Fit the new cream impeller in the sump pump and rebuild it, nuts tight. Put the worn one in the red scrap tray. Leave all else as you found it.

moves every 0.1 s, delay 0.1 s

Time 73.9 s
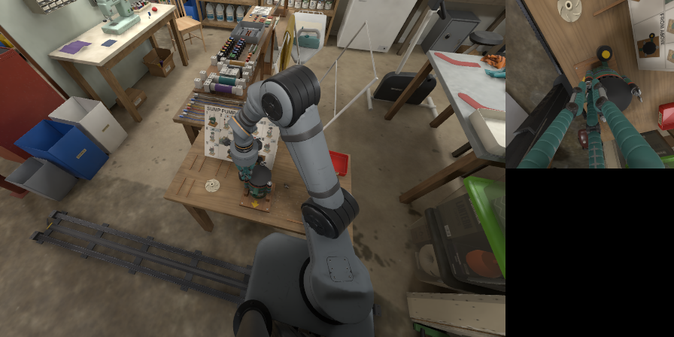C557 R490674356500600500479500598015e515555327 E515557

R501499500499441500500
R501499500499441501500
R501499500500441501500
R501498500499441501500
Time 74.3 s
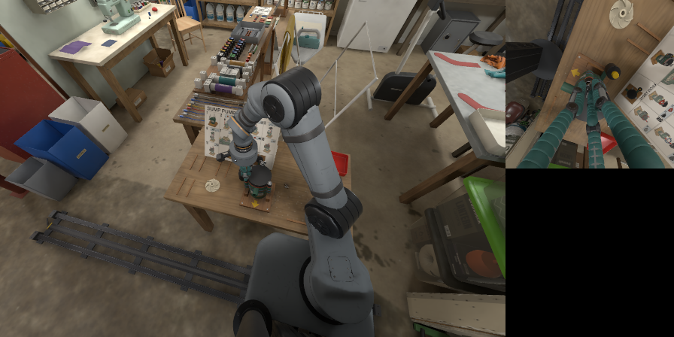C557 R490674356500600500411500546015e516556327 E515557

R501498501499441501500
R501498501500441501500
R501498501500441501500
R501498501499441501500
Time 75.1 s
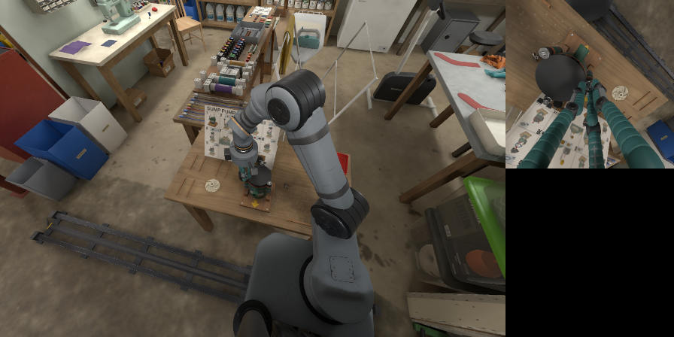C557 R490674355500600500471500404015e517557327 E515557

R500497502500441501500
R500497502500441501500
R499497502500440501500
R499497502500440501500
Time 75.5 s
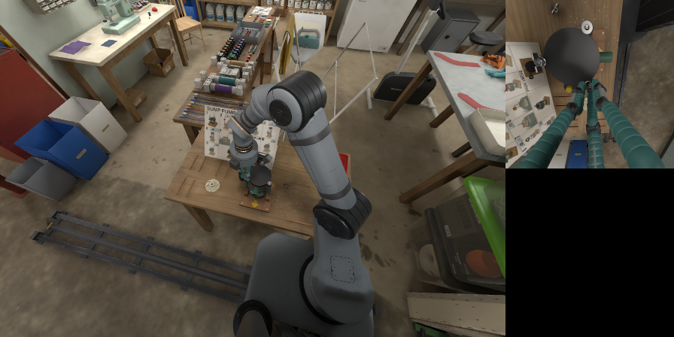C557 R490674355501600500554499416015e518558326 E515557

R499497502499444501500
R499497501499465501500
R499499501500488501500
hold
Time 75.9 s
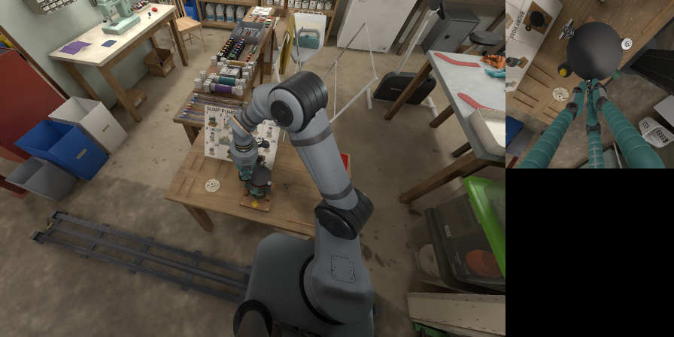C557 R490674355500600499594499465015e519558327 E515557

hold
R499496500
R500491501
R505486503500502500500
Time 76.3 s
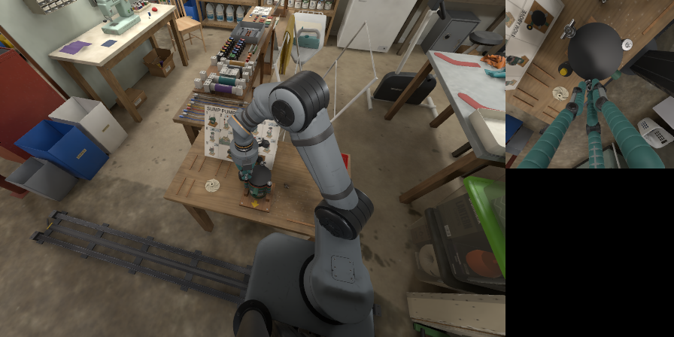C557 R490672355500600500594500465015e519558326 E515557

R514485507500506500500
R526488514500511500500
R538492521500516500500
R548497527500520500500
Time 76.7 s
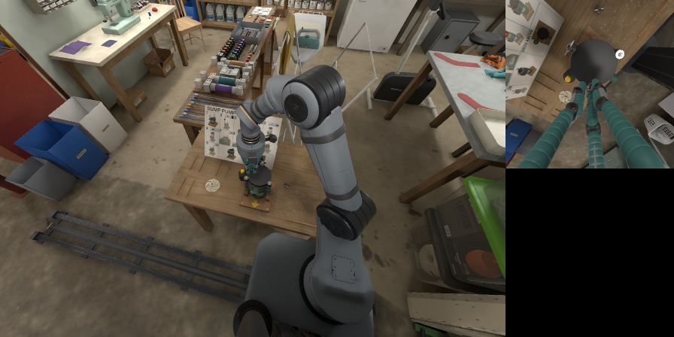C557 R498667360500600500589500455015e525555326 E515557

R555502530500522499500
R556505530500523499500
R554507530500523499500
R547516526500523500500
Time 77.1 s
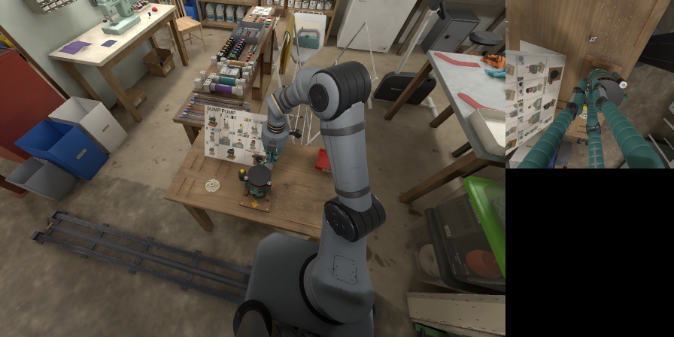C557 R521668372500600499570500428015e538555331 E515557

R540527523501524500500
R530540518501524499500
R521550514501523499500
R516559511501523499500
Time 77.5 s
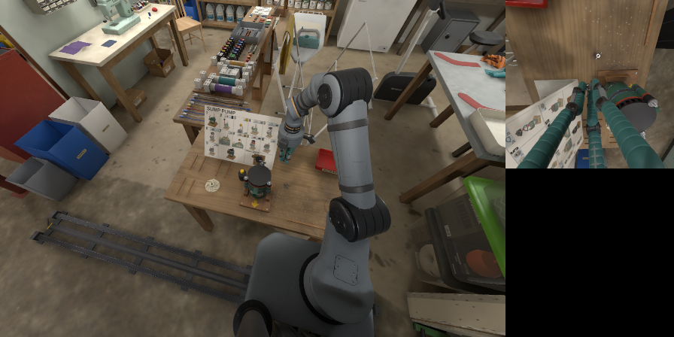C557 R537681381500600498540499408015e547563341 E515557

R514561510502523499500
R513558509502521500500
R510554507502517500500
R507548505501512500500
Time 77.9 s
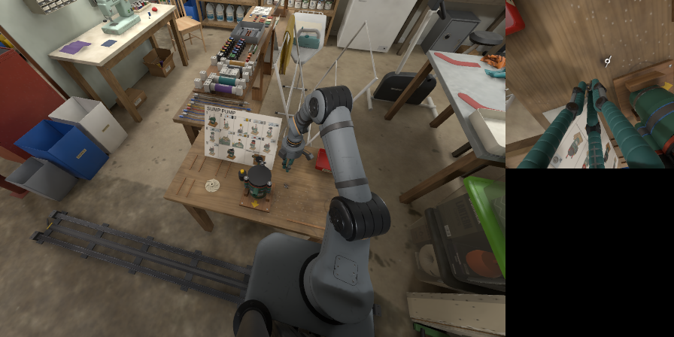C557 R543707385500600499509499400015e549581353 E515557

R503540503501507500500
R500531502
R499521500
R499512500501500500500
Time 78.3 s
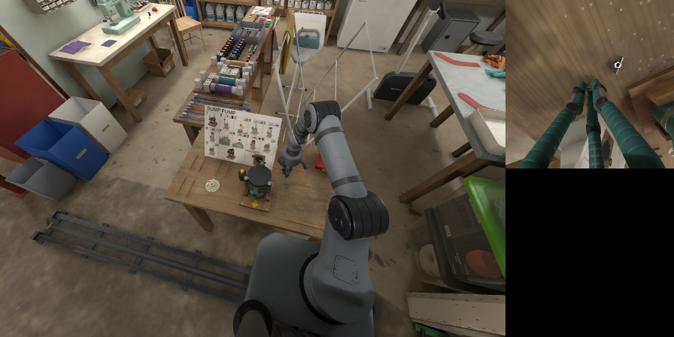C557 R545723386500600499500499400015e550596359 E515557

R500506500
R500503500
hold
hold
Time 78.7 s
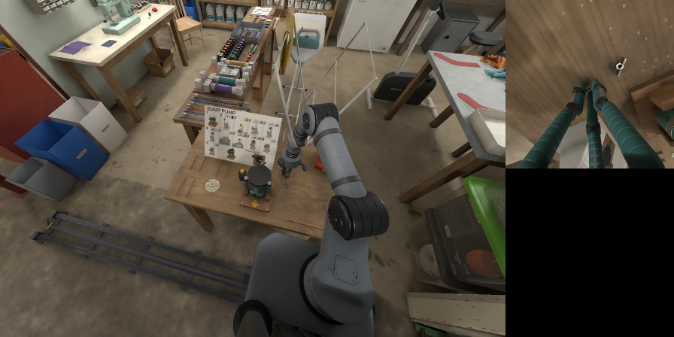C557 R545725387500600500499500400015e549599360 E515557

R499502500500500500521
hold
hold
hold
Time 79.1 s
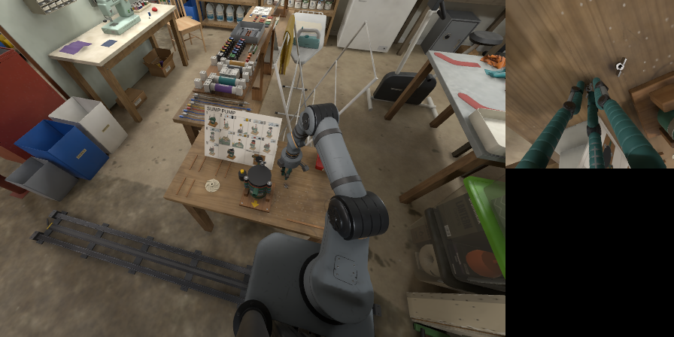C557 R545725386500600500499500400026e549599359 E515557

R500500500
hold
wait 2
R500496500
R500491500
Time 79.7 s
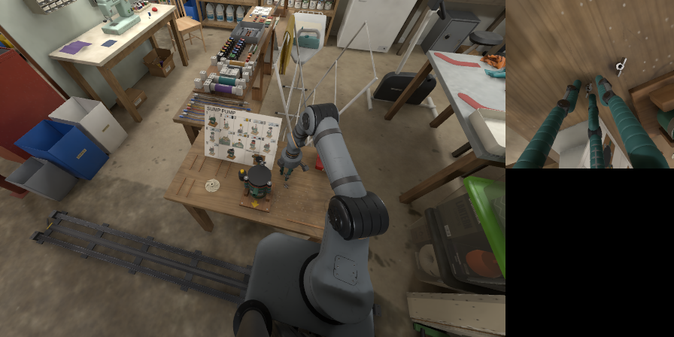C557 R545725386500600500499500400036e549599360 E515557

R500483500
R500476499499503500509
R498468499499511500500
R496463498500521500500
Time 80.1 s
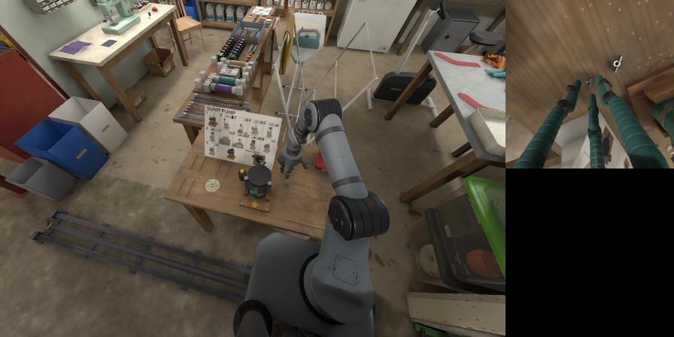C557 R545718386500600500498500400037e549593358 E515557

R494461496500534499500
R492460494499546499500
R490459494499553500500
R490459494499557500500
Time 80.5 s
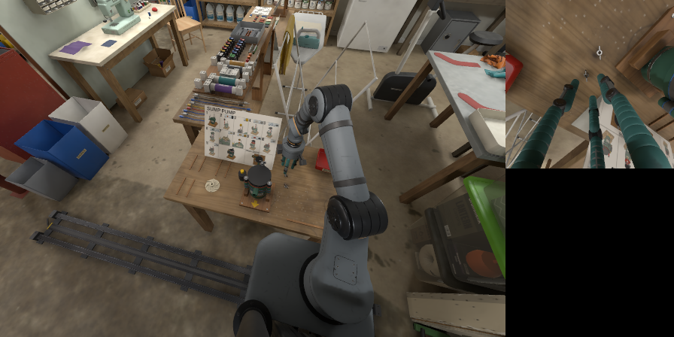C557 R542702385500600500452500412045e548578353 E515557

R490459493499559499500
R490459493499559499500
R489459493500559499500
R488461493500559500500
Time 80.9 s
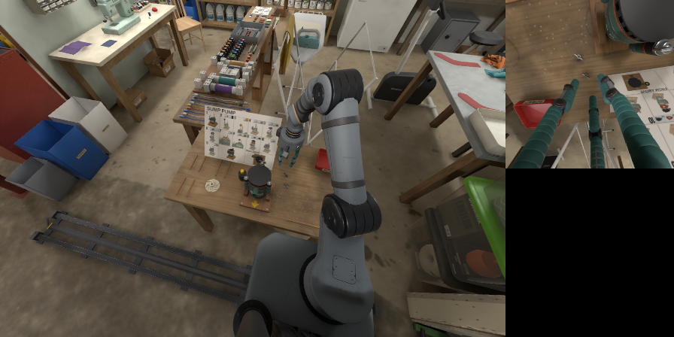C557 R538684382500600500402500478045e545565345 E515557

R484466493499559500500
R479472493499559499500
R471481493499558499500
R464489492499558499500e478495492
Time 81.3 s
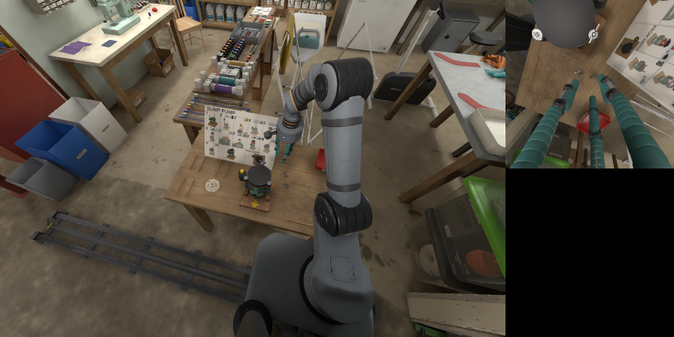C557 R531669379500600500421500561045e541555337 E515557

R462494492499556499500
R463498493500554499500
R468505494500545500500
R476511495500532500500
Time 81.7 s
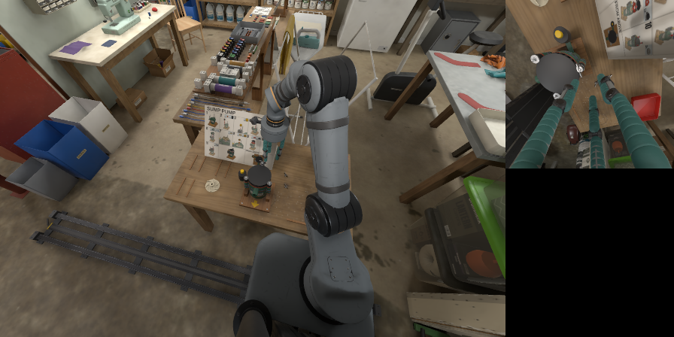C557 R516665376500600499493501600045e530554334 E515557

R487517497500519500500
R495520499501509500500
R499518500
R499512500500500500460
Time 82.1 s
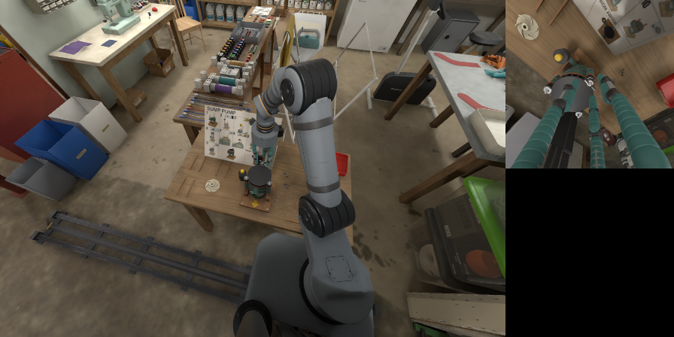C557 R509672374500600499526501597045e524557336 E515557

R500506499500500500460
R500502500500500500460
R500500500500500500460
hold
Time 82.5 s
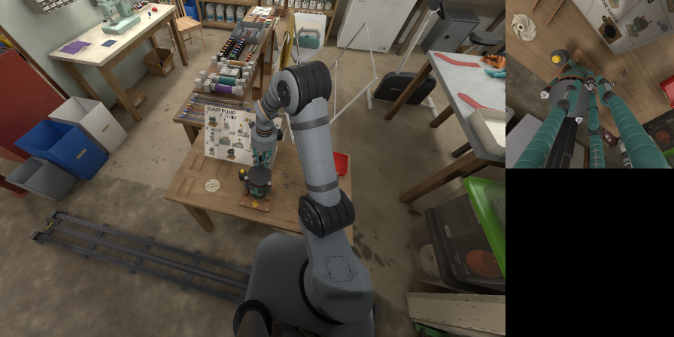C557 R509676374500600499527501596032e524558338 E515557

hold
hold
hold
hold
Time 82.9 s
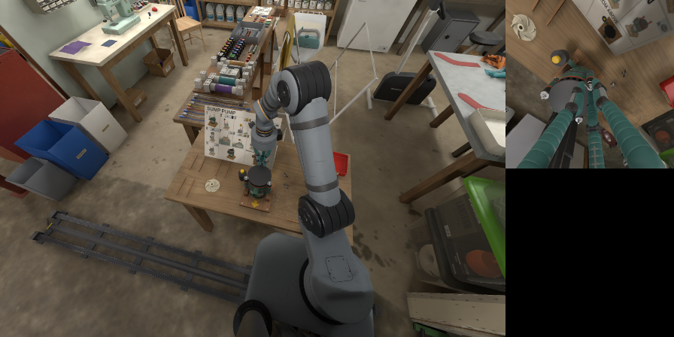C557 R509676374500600500527500596016e523558338 E515557

hold
hold
hold
hold
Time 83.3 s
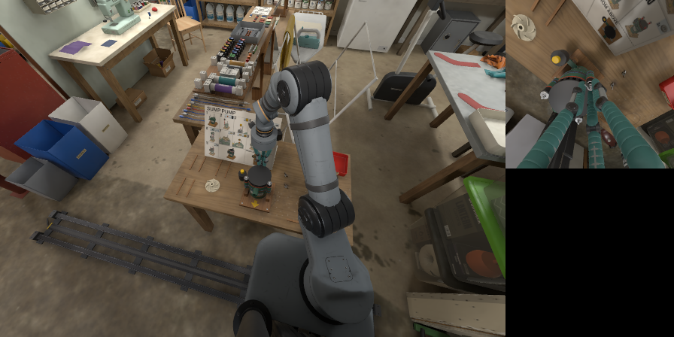C557 R508676374500600500526500596015e523558338 E515557

hold
R501499499
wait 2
R502499499499476501500
R502499499499452501500
R502499500499442500500
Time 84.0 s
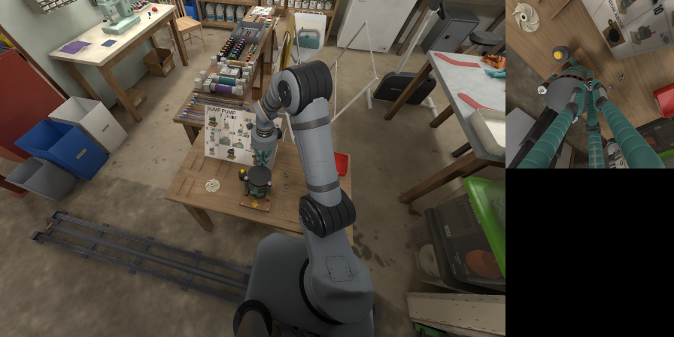C557 R509675374500600500504500600015e524558337 E515557

R502499500499442501500
R502499501499442501500
R502499501499441500500
R502499501499441500500
